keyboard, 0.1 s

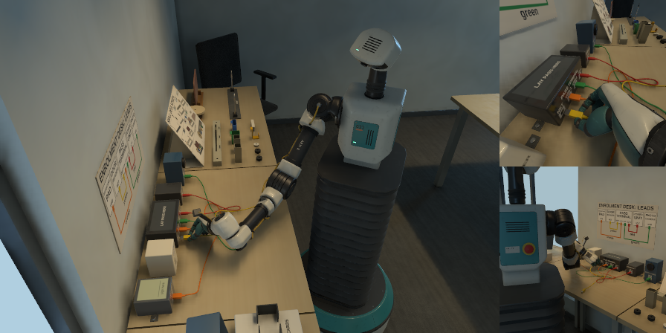R -238 1014 988, -64 76 -8, -8 4 100, 4, tips 16 34 124, 16 60 125, 6 45 63, -10 43 57, -22 41 51. Base. Camera 1048, -1 58 82, 100 1 0

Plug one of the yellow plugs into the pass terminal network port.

> a1 x4
